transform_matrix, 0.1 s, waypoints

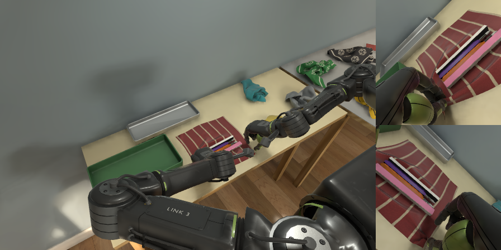R 395 -76 824, 1 0 -100, 99 12 1, 13, tips 15 27 125, 16 66 125, 6 44 74, -10 40 66, -22 39 59. L 402 126 804, 1 0 -100, -99 14 -1, 0, tips 21 -49 121, 22 -60 126, 6 -44 120, -11 -43 56, -22 -41 51. Base. Camera 53 390 1515, 59 -32 -74, -50 -87 -2
right matrix: -0.123 0.992 0.012 0.395 0.992 0.123 -0.001 -0.076 -0.003 0.012 -1.000 0.824; gripper: 0.013; thumb: 0.015 0.027 0.125; index: 0.016 0.066 0.125; middle: 0.006 0.044 0.074; ring: -0.010 0.040 0.066; little: -0.022 0.039 0.059
left matrix: -0.138 -0.990 0.013 0.402 -0.990 0.138 -0.003 0.126 0.001 -0.013 -1.000 0.804; gripper: 0.000; thumb: 0.021 -0.049 0.121; index: 0.022 -0.060 0.126; middle: 0.006 -0.044 0.120; ring: -0.011 -0.043 0.056; little: -0.022 -0.041 0.051
base: 0.000 0.000 0.000

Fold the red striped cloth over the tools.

right matrix: -0.123 0.992 0.014 0.395 0.992 0.123 -0.001 -0.076 -0.003 0.014 -1.000 0.821; index: 0.015 0.066 0.125; middle: 0.007 0.044 0.074; little: -0.021 0.039 0.059
left thumb: 0.020 -0.074 0.106; index: 0.020 -0.039 0.117; middle: 0.005 -0.039 0.116
base: 0.000 -0.001 0.000
